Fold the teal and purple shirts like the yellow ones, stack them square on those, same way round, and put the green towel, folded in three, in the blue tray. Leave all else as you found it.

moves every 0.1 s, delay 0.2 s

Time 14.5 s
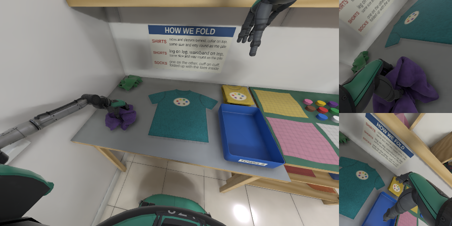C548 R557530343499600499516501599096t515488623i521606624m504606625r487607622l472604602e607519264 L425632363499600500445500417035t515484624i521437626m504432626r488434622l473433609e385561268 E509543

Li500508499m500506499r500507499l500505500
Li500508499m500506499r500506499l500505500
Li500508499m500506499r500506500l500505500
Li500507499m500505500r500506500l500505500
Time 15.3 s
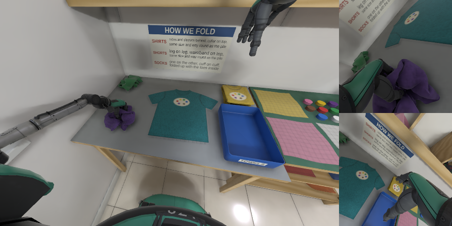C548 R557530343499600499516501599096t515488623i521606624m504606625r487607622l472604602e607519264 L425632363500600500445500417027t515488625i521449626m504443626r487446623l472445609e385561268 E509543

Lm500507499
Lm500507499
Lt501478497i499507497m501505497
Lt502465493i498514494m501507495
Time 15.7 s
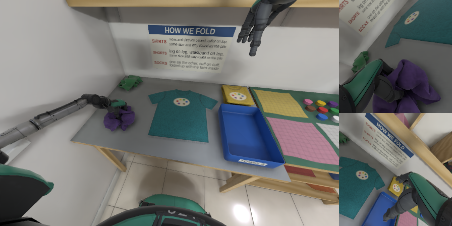C548 R557530343499600499516501599096t515488623i521606624m504606625r487607622l472604602e607519264 L425632363500600500445500417025t515489625i521450625m504448627r487451623l472450609e385561268 E509543

Lt503456488i498518492m501510494
Li498518491
Lt503461488i499519491m501512495r502506497
Lt504460487i498518491m502513495
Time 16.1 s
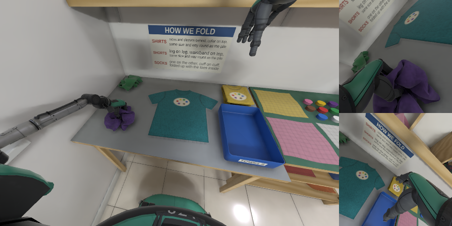C548 R557530343499600499516501599096t515488623i521606624m504606625r487607622l472604602e607519264 L425632363500600500445500417016t515481624i520452625m503449626r486450623l472451609e385561268 E509543

hold
Lt504459486m503512494
Lt504458486
hold
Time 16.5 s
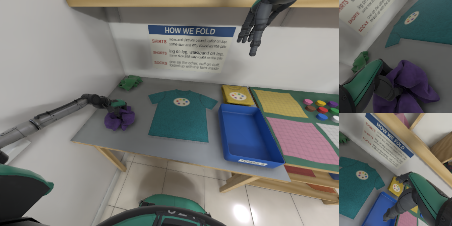C548 R557530343499600499516501599096t515488623i521606624m504606625r487607622l472604602e607519264 L425632363499600500445500417014t515481625i521452625m502451627r487452622l472451609e385561268 E509543

hold
hold
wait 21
L499497504500499499500
L497490509500498499500
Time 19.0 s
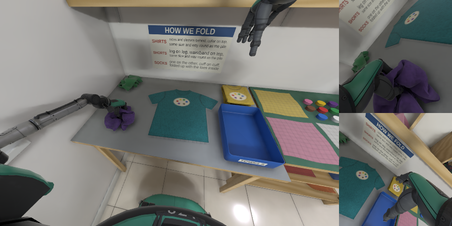C548 R557530343499600499516501599096t515488623i521606624m504606625r487607622l472604602e607519264 L425632363499600500445500417014t516480625i522452625m507451627r487452622l472451609e385561268 E509543

L494481516500496500500
L492475521500494500500
L491478525500493500500
L490488526500492500500
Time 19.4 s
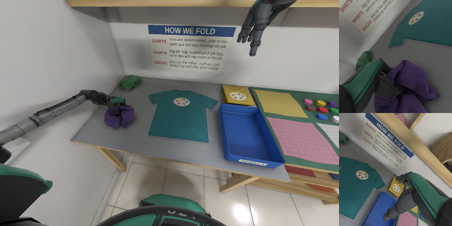C548 R557530343499600499516501599096t515488623i521606624m504606625r487607622l472604602e607519264 L423626369500600500449500414014t516480625i522452625m507450627r487452622l472451609e386560270 E509543

L488495529500491500500
L486499532500491500500t503459486
L485500535501491500500
L485501535501491500500
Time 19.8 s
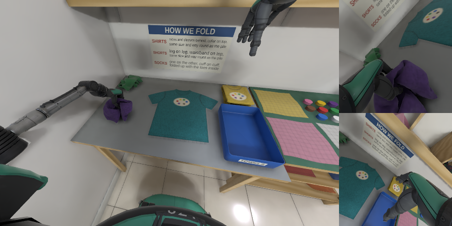C548 R557530343499600499516501599096t515488623i521606624m504606625r487607622l472604602e607519264 L418623380500600499459500409014t515480625i522452625m507450627r487452622l472451609e393562278 E509543

L485500535501491501500
L487501534500490501500
L490504531501490501500
L493507527501490501500
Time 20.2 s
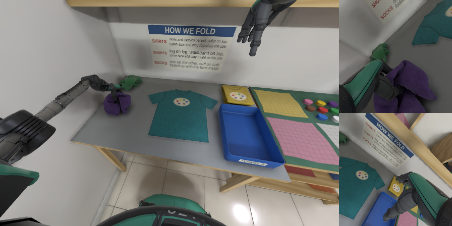C548 R557530343500600499516501599096t515488623i521606624m504606625r487607622l472604602e607519264 L412623394501600499471500404014t514480625i522452625m507450627r487451622l472451609e406561290 E509543

L496509518501492501500e554477532
L500506508500495501500e541480522
L501504501e519490509
Le505498502
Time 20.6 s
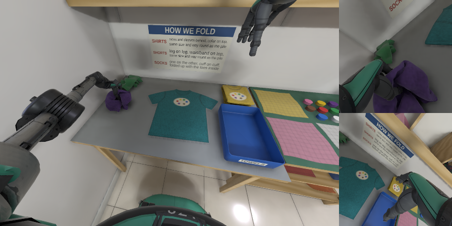C548 R557530343499600499516501599096t515488623i521606624m504606625r487607622l472604602e607519264 L410626401501600500481500402014t513480625i522452625m507450627r487451622l472450609e424554301 E509543

hold
hold
hold
hold
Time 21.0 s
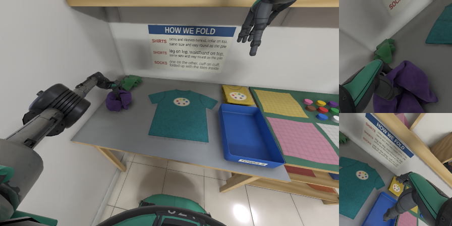C548 R557530343499600499516501599096t515488623i521606624m504606625r487607622l472604602e607519264 L410627402500600500482500402014t513480625i522452625m507450627r487451622l472450609e425553302 E509543

hold
hold
L500499500
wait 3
Lt505461488i497517492m498511494r501504498l500499500
Lt503474494i499502499m497498498r499492500l497491502
Lt502497500i500479502m496479500r499478501l498475502
Lt502511500i500468501m498473499r500469500l499470501
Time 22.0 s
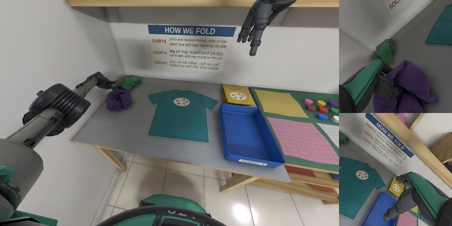C548 R557530343499600499516501599096t515488623i521606624m504606625r487607622l472604602e607519264 L410626402500600500482500402014t513480625i522452625m508450627r487450623l472450610e425553302 E509543

Lt502516500i499472499m498473498r501476499l502476499
Lt501516499i499480497m499481497r502488498
Lt500506499i499491498m499491498r501493498l502493498
Lt500500499i500497500m500499500r500496499
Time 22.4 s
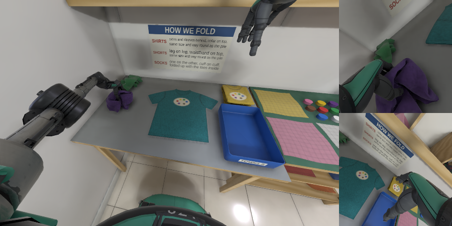C548 R557530343499600499516501599096t515488623i521606624m504606625r487607622l472604602e607519264 L410626402500600500482500402054t515489625i521420626m505419626r487419623l471419611e425553302 E509543

Lr500497500l501497499
Lt500498500
L499497501501500500500i500501500e494503497
L498492501e474511487
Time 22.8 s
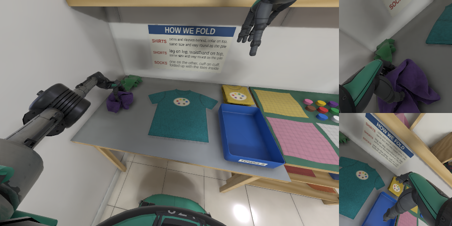C548 R557530343499600499516501599096t515488623i521606624m504606625r487607622l472604602e607519264 L410626402500600500482500402062t515492624i521415626m504415626r488415622l473414609e425553302 E509543

L500487495501499500500e455518477
L503484488e452514474
L504476487500499499500e461503478
L505474488500499499500
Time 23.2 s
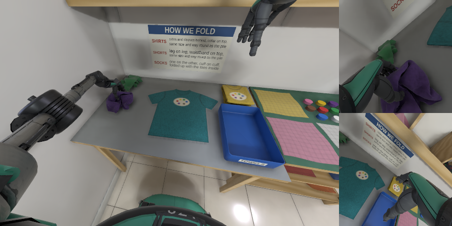C548 R557530343499600499516501599096t515488623i521606624m504606625r487607622l472604602e607519264 L410623401499600501482500402060t515491624i521416626m504415626r488415622l473413609e411558294 E509543

L505473490500498500500
L504472491
L503473492
L502479493499499499500
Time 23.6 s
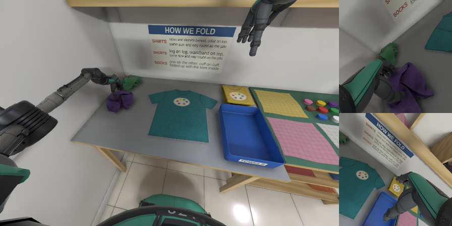C548 R557530343499600499516501599096t515488623i521606624m504606625r487607622l472604602e607519264 L412613396500600501484501401060t515491624i521416626m504415626r488415622l473413609e401556289 E509543

L502485495
hold
L501497500500500500500
L500500500
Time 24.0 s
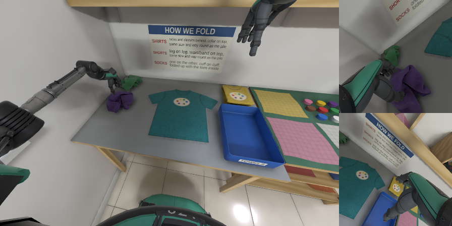C548 R557530343499600499516501599096t515488623i521606624m504606625r487607622l472604602e607519264 L413605394500600500485500401060t515491624i521416626m504415626r488415622l473413609e398555287 E509543

hold
hold
L505498494
L512497486
L521494474
